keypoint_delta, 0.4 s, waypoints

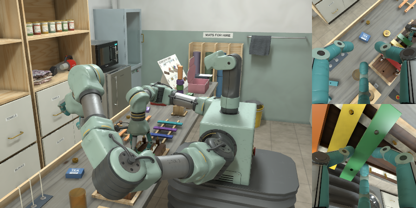R -75 583 1169, 0 100 -1, 32 0 95, 33, tips 0 -28 147, 20 12 145, -19 12 146. L -262 339 948, -32 67 67, 63 -37 68, 43, tips 0 30 147, 26 -15 146, -25 -15 147. Base. Camera 665, 0 30 95, 100 1 0

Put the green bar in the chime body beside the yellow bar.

R501514501503500514494500485t500509497i500495499m501493499 L500500500503498503497502497t500500500i500499500m500500500 B500500500
